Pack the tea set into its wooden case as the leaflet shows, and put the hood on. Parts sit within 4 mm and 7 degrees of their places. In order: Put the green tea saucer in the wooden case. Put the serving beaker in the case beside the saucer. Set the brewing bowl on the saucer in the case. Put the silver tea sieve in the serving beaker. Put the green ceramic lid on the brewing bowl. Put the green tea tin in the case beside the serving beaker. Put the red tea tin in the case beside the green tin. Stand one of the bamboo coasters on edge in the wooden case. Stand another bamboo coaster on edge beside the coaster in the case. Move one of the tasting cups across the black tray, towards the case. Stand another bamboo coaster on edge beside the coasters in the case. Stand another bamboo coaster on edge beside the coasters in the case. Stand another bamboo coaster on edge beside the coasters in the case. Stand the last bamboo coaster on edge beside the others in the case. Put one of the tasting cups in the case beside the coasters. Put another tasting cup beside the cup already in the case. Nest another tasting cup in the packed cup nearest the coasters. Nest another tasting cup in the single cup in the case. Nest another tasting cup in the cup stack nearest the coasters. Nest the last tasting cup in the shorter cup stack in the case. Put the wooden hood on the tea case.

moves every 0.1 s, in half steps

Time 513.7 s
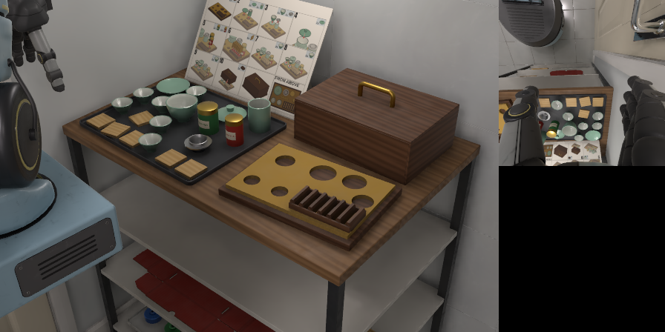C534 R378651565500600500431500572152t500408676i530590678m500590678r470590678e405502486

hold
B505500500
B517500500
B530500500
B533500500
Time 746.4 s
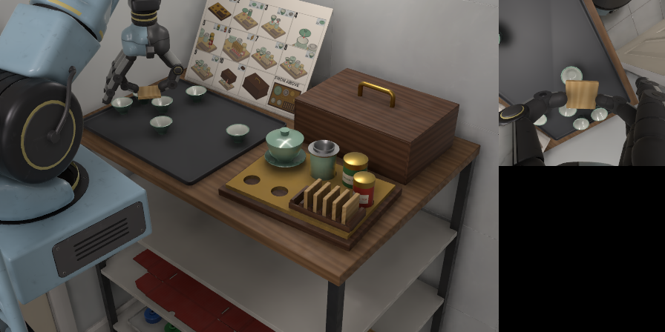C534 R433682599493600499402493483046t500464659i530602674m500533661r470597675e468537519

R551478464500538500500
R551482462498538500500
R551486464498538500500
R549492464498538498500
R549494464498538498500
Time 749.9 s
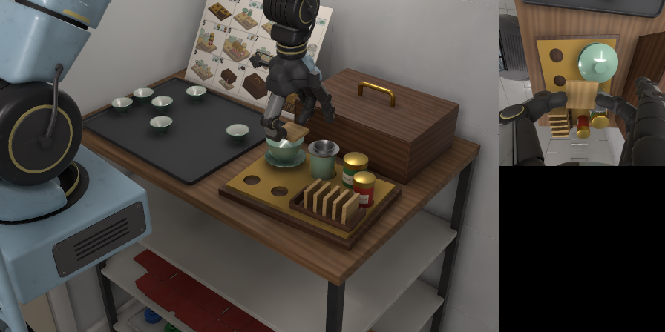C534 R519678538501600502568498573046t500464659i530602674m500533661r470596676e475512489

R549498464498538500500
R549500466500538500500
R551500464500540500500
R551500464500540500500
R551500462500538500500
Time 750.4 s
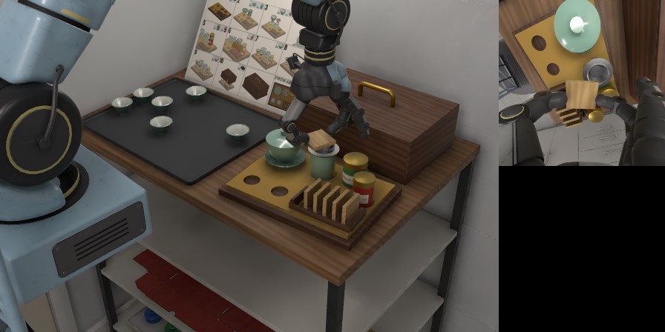C534 R531678530501600501588499548046t500464659i530602674m500533661r470596676e479514487

R552500460500538500500
R554498461500538500500
R556500461500538502500
R556504459500538502500
R556510459500538500500
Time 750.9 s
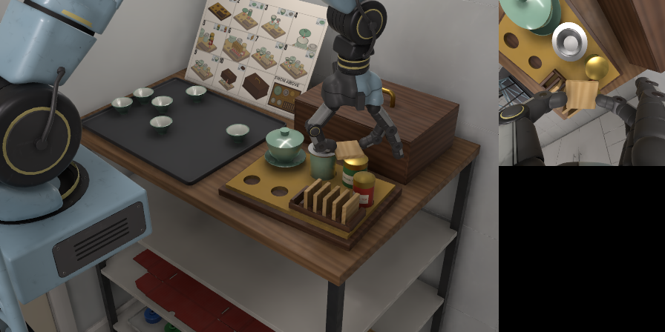C534 R545678520500600501599500515046t500464659i530602674m500533661r470596676e484516485

R551522462500536500500
R542530471500532500500
R527536481500524500500
R511532491500514500500
R500520498500506498500
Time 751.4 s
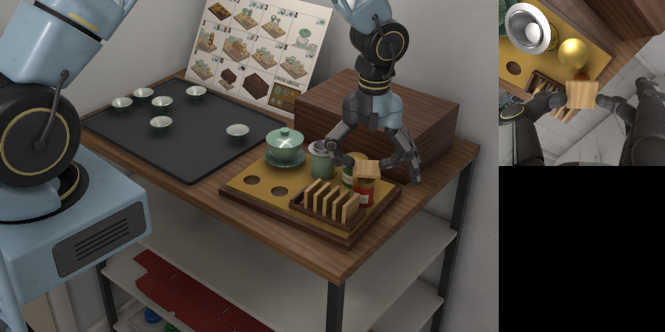C534 R554686514499600500599501489046t500464659i530602674m500533661r470596676e492523487

R500506500500502498500
R500500500
hold
R500502500
R498510500
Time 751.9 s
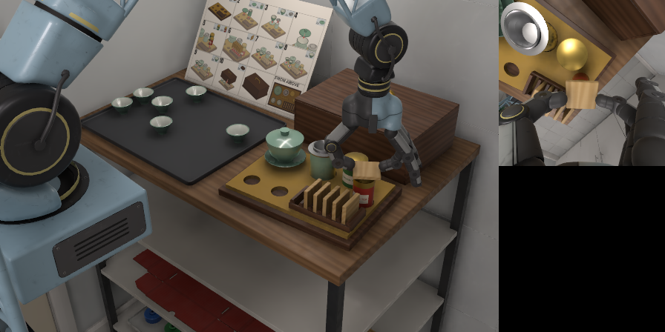C534 R554687514500600501599500489046t500464659i530602674m500533661r470596676e492523487

R498518500
R498516500498502502500
R500506500m500487495r500499500
R500498500500500500500
hold
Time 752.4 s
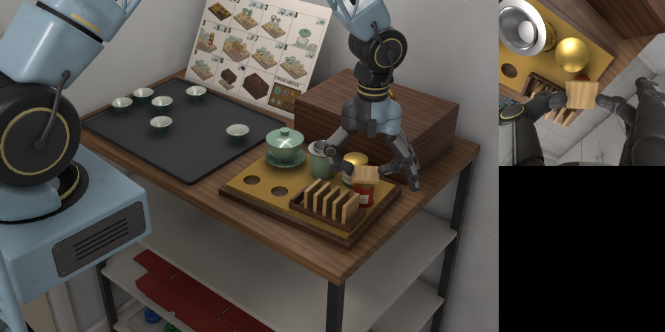C534 R554689514500600500599500488046t500464659i530602674m500533661r470595676e493525489

R500500500
hold
hold
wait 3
R500498502t500504499m500493498
R500494502t500499500m500499500
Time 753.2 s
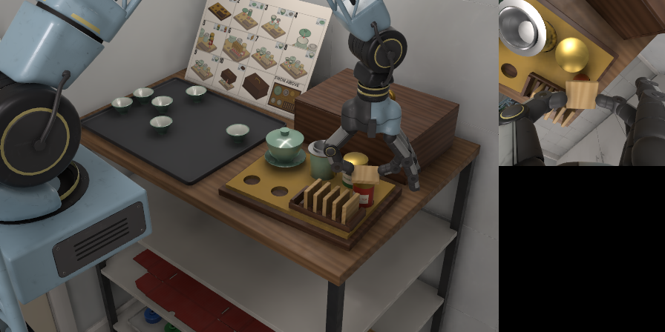C534 R554689514500600500599500488046t500464659i530602674m500533661r470595676e493525489

R500492500m500501500
R500490498
R500488500t500499502m500502500
R500482500t500495508i500511493m500506506r500514493
R498476500t500493512i500513491m500509511r500517491
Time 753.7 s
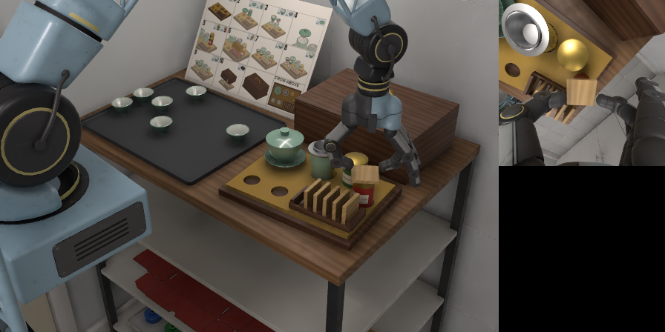C534 R554687514500600500599500488049t500462660i530602674m500534661r470595676e491523488

R500470500t500492511i500513491m500508511r500521488
R500468500i500512491r500517488
R500470500t500495503i500511491r500512491
Rt500500499
R502494500t500499499r500505496
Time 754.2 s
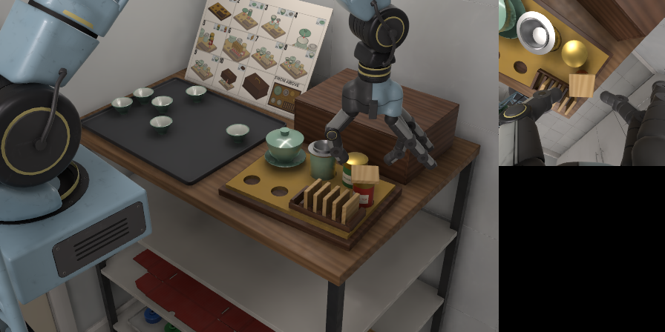C534 R554679514500600500599500488069t500452673i530622659m500544673r470621660e488519486

Rt500503498i500502498r500504496
hold
Rt500502499r500501499
Rt500494503i500496504m500506503r500496503
Rt500478508i500485512m500521507r500485512
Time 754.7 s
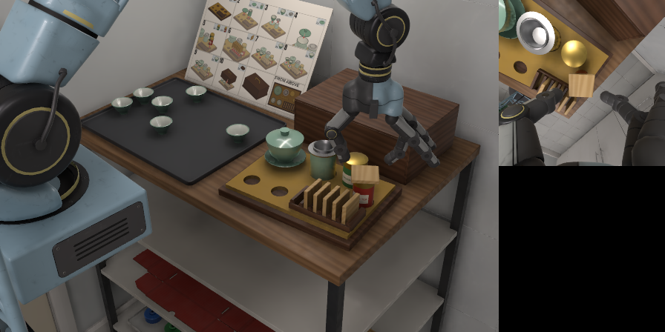C534 R554679514500600500599500488067t500454672i530624657m500544673r470624657e488519486

Rt500467507i500474517m500533506r500474517
Rt500461501i500476515m500533502r500472516
Rt500471497i500480510m500527498r500479510
Rt500485497r500490505
Rt500494498
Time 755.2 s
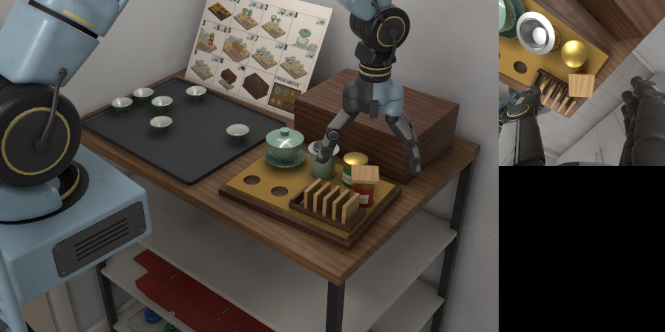C534 R554679514500600500599500488152t500410677i530593677m500589678r470592677e488519486

Rt500497499
Rt500500499i500497500m500498500r500497500
R500496500504492499500t500504500i500494500m500494500r500494500
R500494498510484499500t500508500i500491500m500491500r500491500
R503490496514480500500t500510500i500490500m500490500r500490500
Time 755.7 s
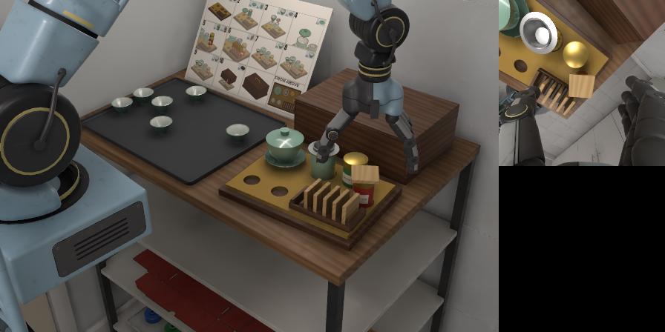C534 R554679514500600502600500492152t500411676i530586678m500586678r470586678e489518483

R503492494516478500500t500511500i500490500m500490500r500490500
R503494496518474500500t500509500i500490500m500490500r500490500
R504494497518474502500t500507500i500490500m500490500r500490500
R506494497518474502500t500506500i500489500m500490500r500489500
R506496497520474503500t500506499i500489500m500489500r500489500
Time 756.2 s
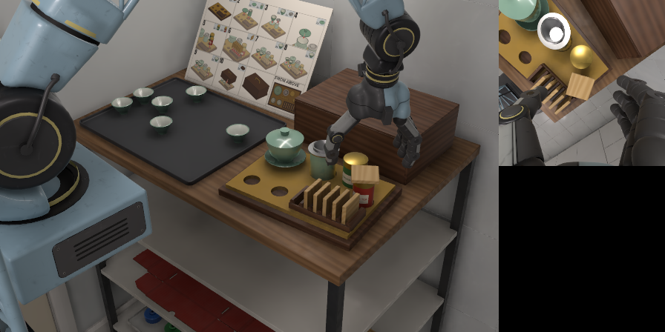C534 R555677514497598517599500516120t500425677i530568678m500568678r470568678e497516467

R507496495520474505500t500507499i500489500m500489500r500489500
R509498495519474507500t500508499i500489500m500489500r500489500
R510500497517474506500t500509500i500489500m500489500r500489500
R510502497517474506500t500509500i500488500m500489500r500489500
R508502497517472508500t500510500i500489500m500489500r500489500
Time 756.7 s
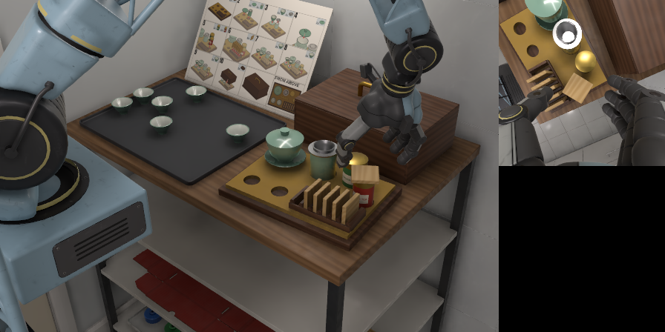C534 R557676514487594530592500540093t500436676i530551678m500552678r470552678e508520451

R510502497519474509500t500510500i500495500m500495500r500495500
R508506497517474510500t500511500i500496500m500496500r500496500
R508506497517474510500t500510500
R506508499515474510500t500499500i500499500m500499500r500499500
R506508499515474512500t500505500i500496500m500495500r500496500
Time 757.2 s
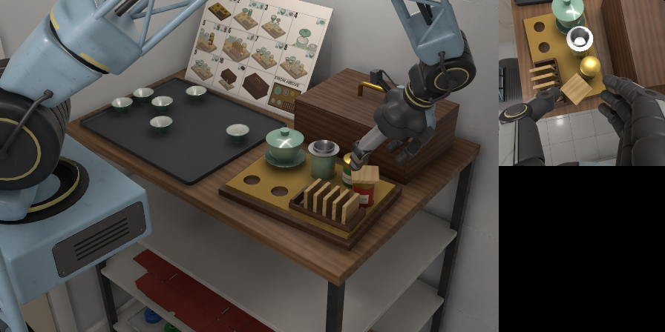C534 R559677513472588538581500559074t500448676i530545678m500545678r470545678e518529440

R504508501515474512500t500501500i500499500m500499500r500499500
R504508501515474512500t500505500
R504510499512474514500t500501500m500500499
R506510501512472514500t500507499i500497499m500497499r500497499
R504510503512472516500t500501500i500501500m500501500r500501500
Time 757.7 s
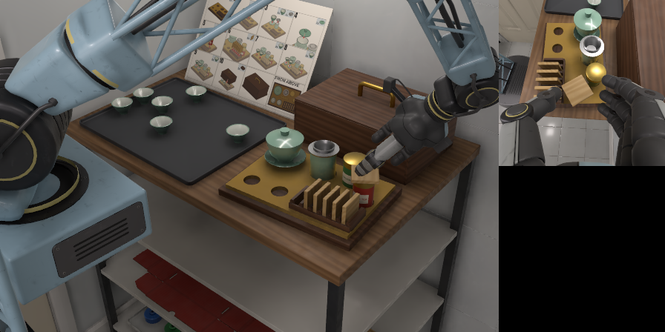C534 R560679513452579538562500578068t500451676i530543678m500543678r470543678e528543436

R504510501510474515500t500502500i500501500m500501500r500500499
R504508501510474515500r500502500
R504510503510474515500t500501500m500501500
R502510502508474515500
R502510502506476515500
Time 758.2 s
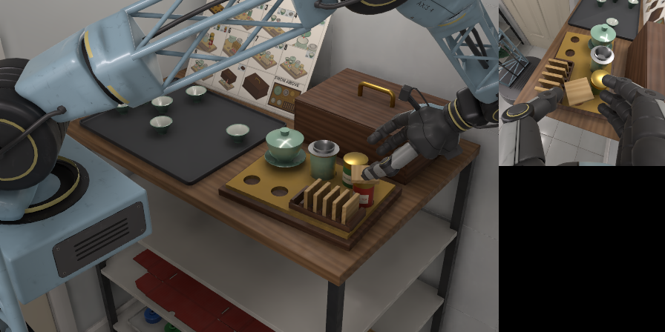C534 R560681513433568531542500591067t500453676i530544678m500544678r470544678e536559438

R501510504506476515500
R502512502504478513500
R502512502503482510500
R500510502503488508500
R500508502501494506500
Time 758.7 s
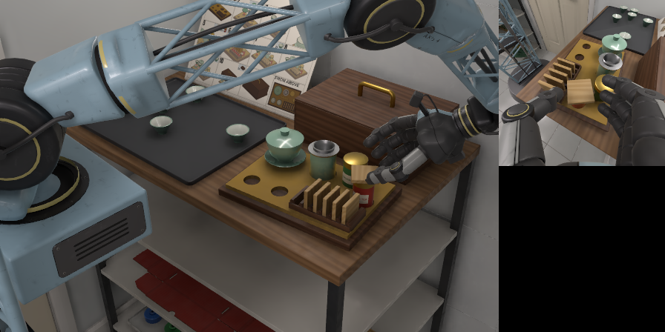C534 R561684513422559521525500597067t500453676i530544678m500544678r470544678e540572444

R500504500
hold
hold
R498510500
R498522500
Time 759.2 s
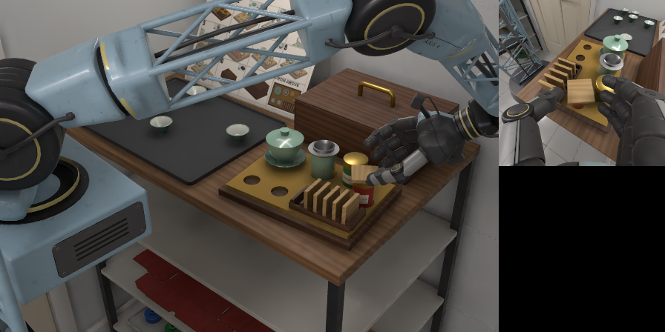C534 R561684513421558520525500597067t500453676i530544678m500544678r470544678e540574445

R498526500500498500500
R500524500
R500514500
hold
hold
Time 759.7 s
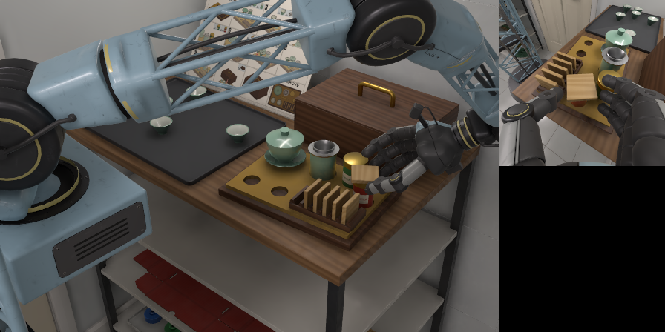C534 R560690513421558519524500597067t500453676i530544678m500544678r470544678e541578445

Rt500502500i500499500m500498500r500498500
Rt500505500i500495500m500495500r500495500
Rt500508500i500492500m500492500r500492500
Rt500510500i500495500m500495500r500495500
Rt500505500i500495500m500495500r500495500
Rt500501500i500495500m500500501r500495500
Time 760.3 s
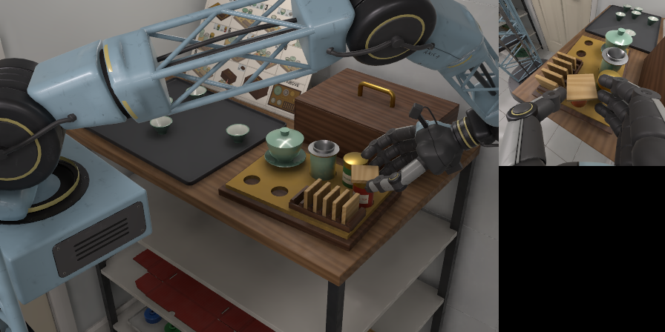C534 R560690513421558519524500597054t500461676i530537678m500538678r470537678e541578445

Rt500503499i500498500m500497500r500498500
Rt500508498i500498499m500494499r500498499
Rt500511497i500497499m500492498r500497499
Rt500510498
Rt500510498i500496500m500489498r500496500
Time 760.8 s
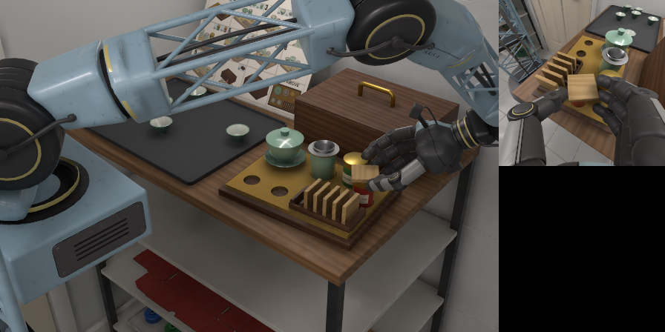C534 R560690513421558519524500597052t500464675i530532677m500539678r470533677e541578445

R500498500m500488498
R500494500498502498500i500497500m500487498r500497500
R498482500499504494500
R496468499498504488500t500508499m500489498
R488458500493508479500t500506499i500501500m500490498r500501500
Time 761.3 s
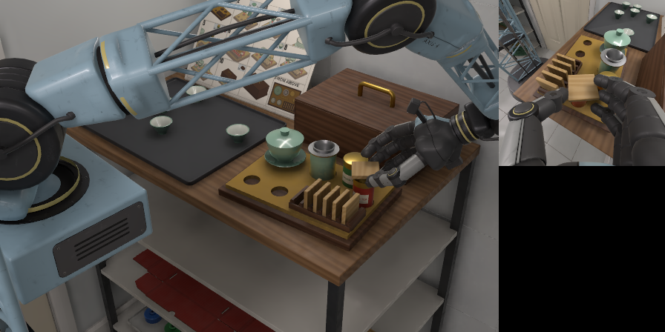C534 R560687513423561520526500597051t500465675i530529677m500539678r470529677e540571444

R480456501488512472500t500505499
R468462500484514470500t500505499i500502500m500491498r500502500
R462470499482514469500t500504499
R460478501480512469500m500490498
R460484501480510469500t500505499m500489498
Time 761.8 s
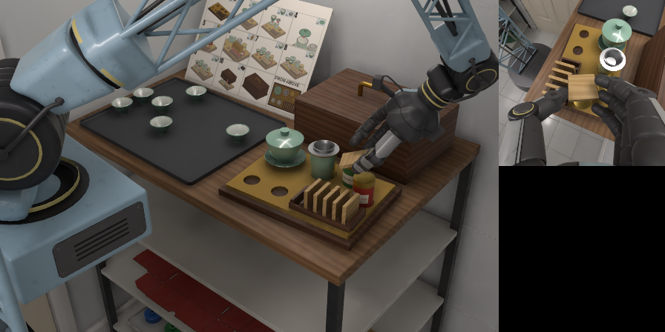C534 R552679513445582518537505593052t500464675i530531677m500539678r470531677e526542446

R460490501480508469500t500507499i500499500r500499500
R460492501482508469500
R460492501484508468500t500508499
R462494501484508468500t500507499
R464496501484506466500m500490499
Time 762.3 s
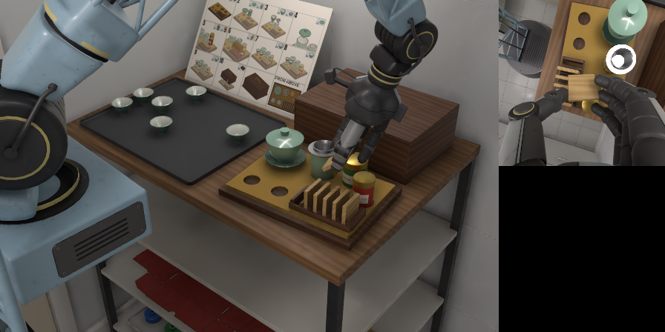C534 R543677513472596508547507588052t500464676i530530677m500539678r470530677e508522456

R465498503486506466500t500506499i500501500m500491499
R466498501489506464500t500505499r500501500
R466498500489506464500e420458556
R469500502490506468500t500504499m500492498e429468551
R474500501492504473500m500491498e433476552
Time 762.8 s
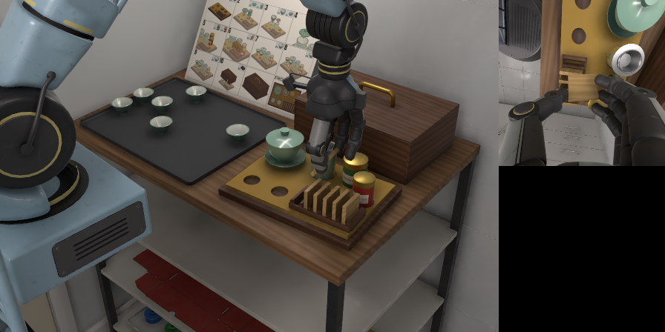C534 R535677513502600500553499585052t500464676i530531677m500539678r470531677e488510469

R478502501493504475500m500490498e434482556
R480502501495504477500t500505499e436488556
R482502502495504479500t500507499e440494557
R484502500494504481500m500490499
R486502502496502483500
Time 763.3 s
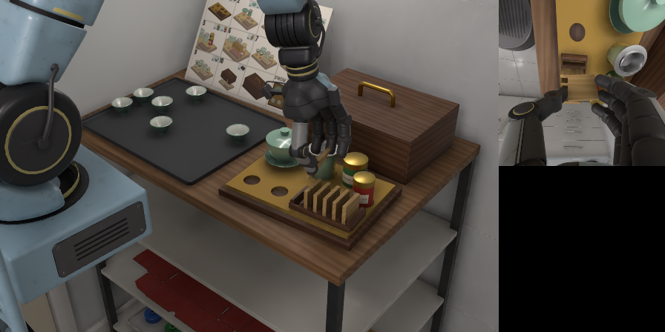C534 R530677513521598495556492583052t500464676i530531677m500539678r470531677e473507482

R484504502496502483500
R486504500496504483500t500506499m500491498e435510562
R486506500494504485500t500505499
R488506500496504485500m500492498
R488506500496504485500m500492499
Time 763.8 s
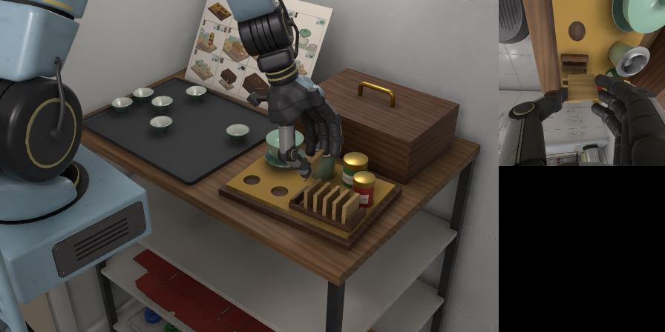C534 R527679513534594492557486581052t500464676i530531677m500539678r470531677e457510497

R486506500496504485500e422528568
R486508502494504483500m500491498e418534568
R486510500494504483500t500504499m500490498e416540570
R486508500494504483500e412544569
R488510500494506483500e406556572
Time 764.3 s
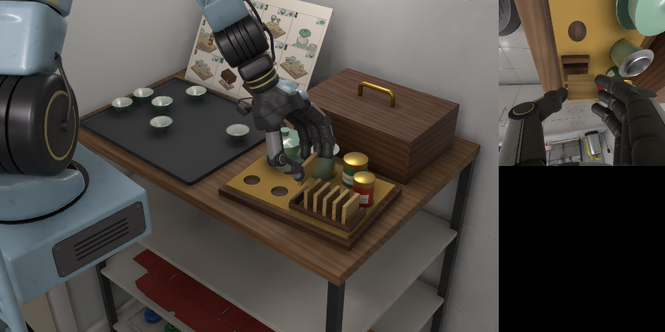C534 R523680513545588488557482580052t500463676i530531677m500538678r470531677e437518513

R488518502492506481500t500506499e395574579
R488524502493506479500e395586579
R492526503492506483500e417578564
R496524499493504489500e445564547
R500516498e472538527
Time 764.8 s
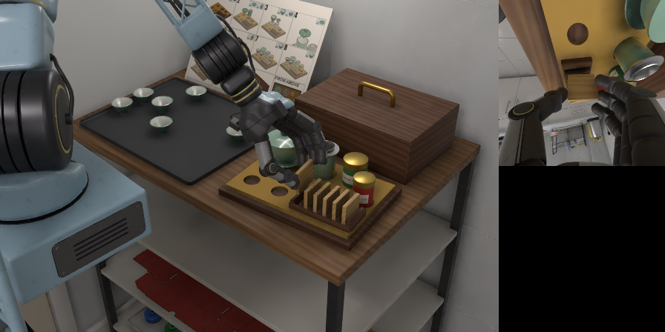C534 R521686513556580481559478578052t500463676i530531677m500538678r470531677e416535529

Re489516511
R500502500
hold
hold
R498506500
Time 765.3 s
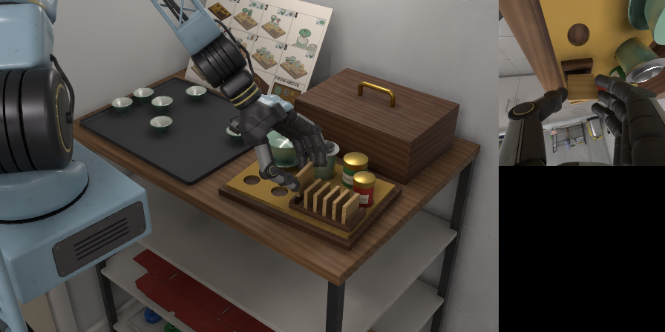C534 R521687513557580480558478578052t500463676i530531677m500538678r470531677e415537530

R498512500498500500500
R498518500
R500518500
R499518496
R497518496500500502500
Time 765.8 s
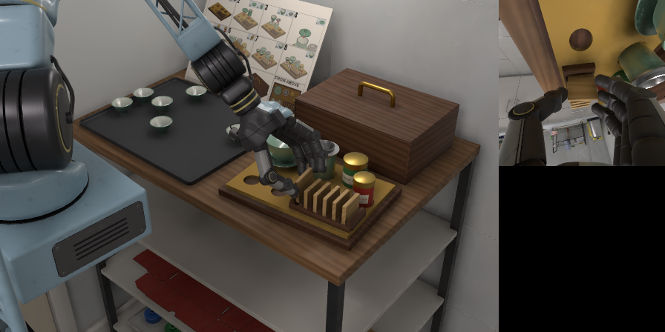C534 R521691513557579479558478578052t500463676i530531677m500538678r470531677e414542533

R500520500495500505500e539494497
R505518505489500509500e568478487
R507510507e556480487
R502504502497500504500e527488493
Re508496497
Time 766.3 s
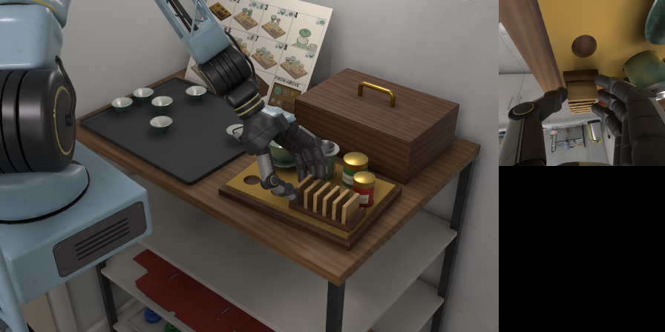C534 R521694513554581475559485579052t500463676i530531677m500538678r470531677e424540532

R500500500
hold
Rt500505499m500493499
Rt500502500m500498500
R500500498t500499500m500501500
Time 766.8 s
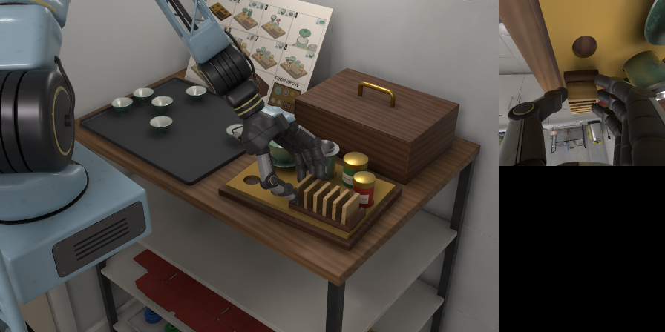C534 R521694513554581475559485579052t500463676i530531677m500539678r470531677e424539532

Ri500501500r500501500
Rt500499500i500502500r500502500
Rt500498500m500501500
Rt500496500i500504500m500503500r500504500
Rt500492500i500509501m500507500r500509501
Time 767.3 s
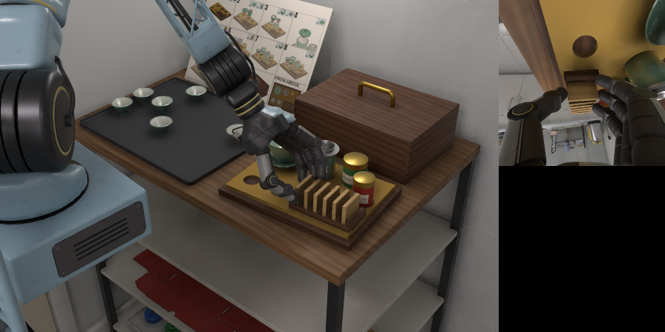C534 R521694513553581475559485579057t500461676i530533677m500541678r470533677e424540532

Rt500494500i500509501m500505500
Rr500507501
Rm500499500
R500496500i500502500m500498500r500502500
R500490500m500497500
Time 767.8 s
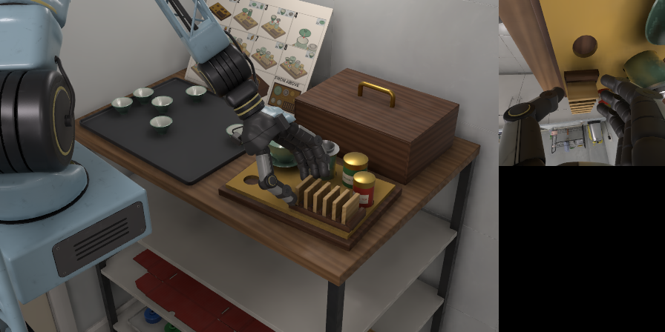C534 R521694513554581475559485579066t500456676i530542678m500545678r470542678e424539532

R500480500
R500472498
R500470498
R500476498
R500488500
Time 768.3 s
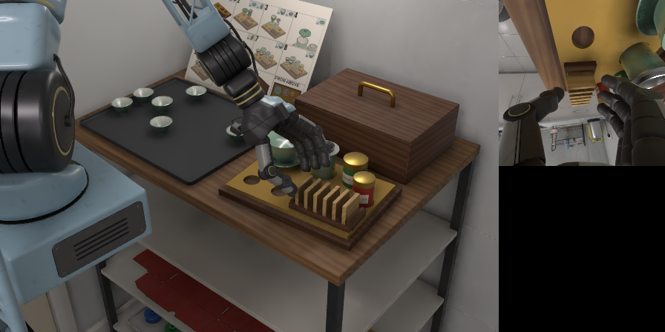C534 R521688513554581476559485579064t500455676i530542678m500543678r470542678e425533527

R500496500
hold
hold
hold
R497474508501498504500t500498500i500502500m500501500r500502500
R492450517503498506500
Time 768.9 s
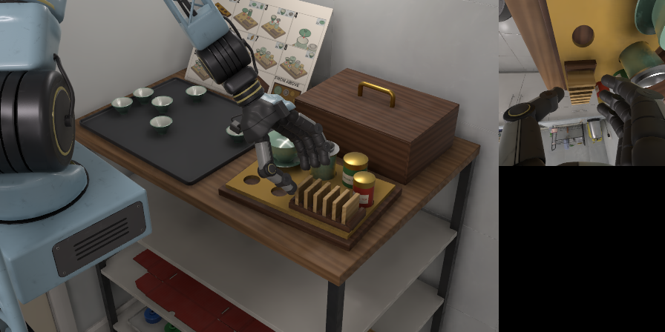C534 R521687513553581475559485579065t500455676i530542678m500543678r470543678e426530525

R483438540507496511500
R471448567508494515500
R462466590508494517500
R459482595508494519500
R457494599509492521500m500501500
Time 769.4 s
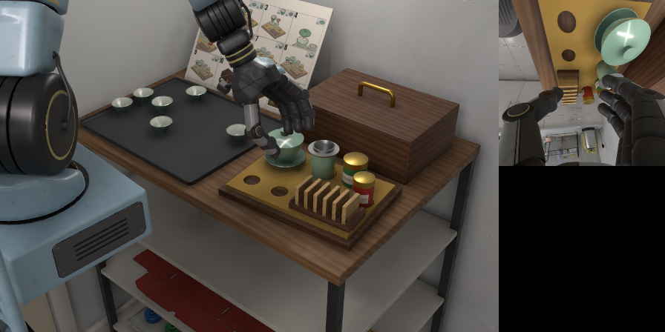C534 R512675531543589483557488581067t500454676i530544678m500544678r470544678e437513508

R457496599509492521500
R457498597509492521500
R457500599509492521500
R459502599511492522500
R459504599511492524500
